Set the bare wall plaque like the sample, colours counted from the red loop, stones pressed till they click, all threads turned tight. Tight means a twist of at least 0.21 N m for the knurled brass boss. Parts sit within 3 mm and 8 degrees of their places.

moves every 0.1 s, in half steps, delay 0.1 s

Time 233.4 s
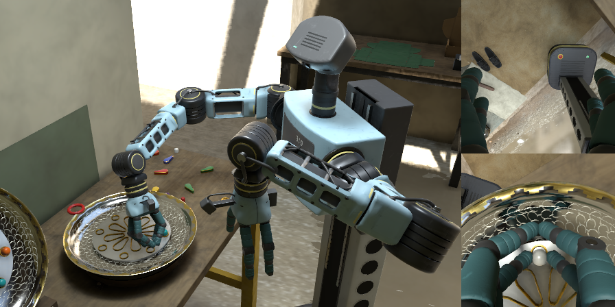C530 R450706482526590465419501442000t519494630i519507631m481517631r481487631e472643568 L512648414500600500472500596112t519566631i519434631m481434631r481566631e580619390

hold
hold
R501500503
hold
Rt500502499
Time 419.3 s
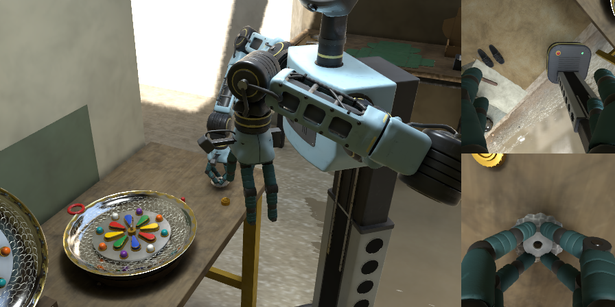C530 R492720585500600500403500525003t519491630i519510630m481510630r481489630e519613633 L512617414500600500472500596112t519566631i519434631m481434631r481566631e579587390

R413418382t500506497i500489495m500488495r500512495
R408428371t500507496i500488494m500488494r500513494e399532445
R404438365e387534427
R402444364t499506497e385530411
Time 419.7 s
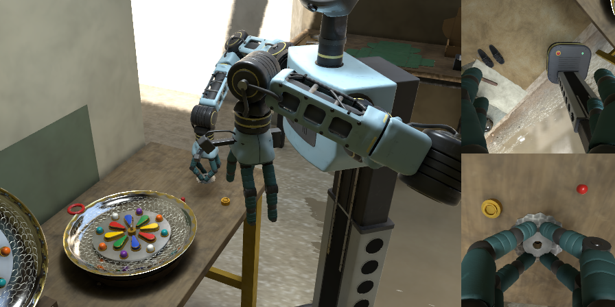C530 R479707568500600500403500525002t520491629i519509629m481509630r481489630e509617629 L511617414500600500472500596112t519566631i519434631m481434631r481566631e579587390

R401450362i500489495e389528398
R402458360e396526386
R401464357e404520376
R399470357e415516365
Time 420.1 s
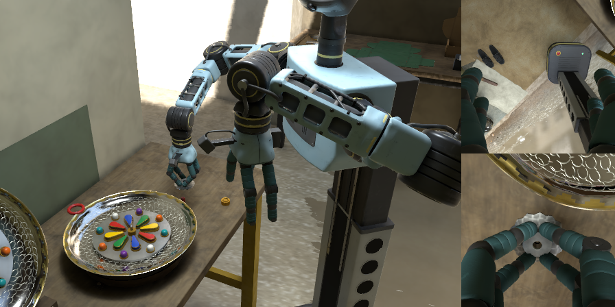C530 R463699546501600501403500525001t520492629i519509629m481509629r481489630e491621614 L512617414500600500472500596112t519566631i519434631m481434631r481566631e580587390

R399478357e426512355
R399486357
R401500362
R405512368
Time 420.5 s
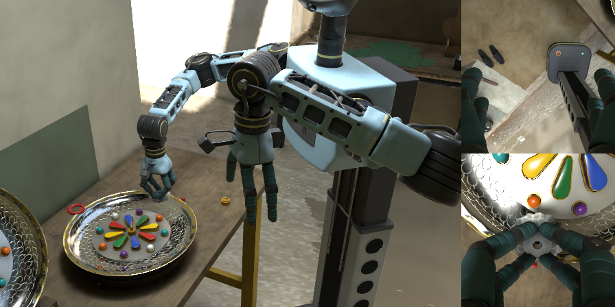C530 R447696524501600501403501525001t520492629i519509629m481509629r481489630e478624591 L511617414500600500472500596112t519566631i519434631m481434631r481566631e580587390

R422524390
R442532420
R465530453
R482522480
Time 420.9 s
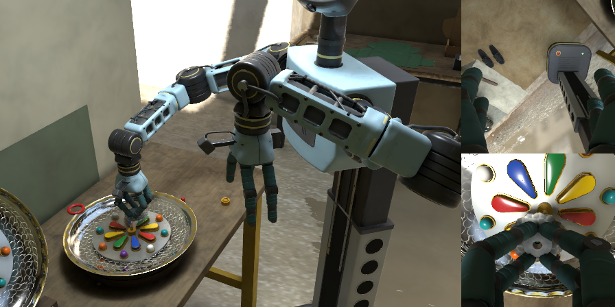C530 R434698505502600501403501525001t520492629i519509629m481509629r481490630e475627567 L511617414500600500472500596112t519566631i519434631m481434631r481566631e580587390

hold
R498506504
Rt499503499i500494497m500494497r500507497
hold
